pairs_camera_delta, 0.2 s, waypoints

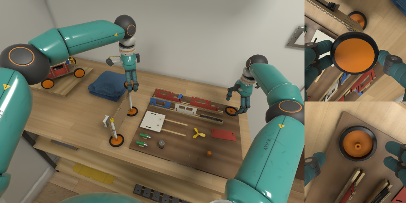R 409 16 799, -3 71 71, 23 69 -68, 79, tips 0 -49 145, 12 48 147, -12 47 147. L -91 -78 689, -1 70 71, -24 -69 68, 58, tips 0 38 145, 12 -37 147, -12 -37 147. Base. Camera 621, 3 -71 -71

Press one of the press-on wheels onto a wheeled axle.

R: grip=+1 thumb thumb_x=+0 thumb_y=+0 thumb_z=+0 index index_x=+0 index_y=+0 index_z=+0 middle middle_x=+0 middle_y=+0 middle_z=+0 | L: position x=-9 y=+6 z=+8 rotation rx=-0.4 ry=+0.2 rz=-0.2 grip=-15 thumb thumb_x=+0 thumb_y=-14 thumb_z=-2 index index_x=+0 index_y=+11 index_z=-2 middle middle_x=+0 middle_y=+11 middle_z=-1 | base forward=+0 left=+0 turn_left=+0.0
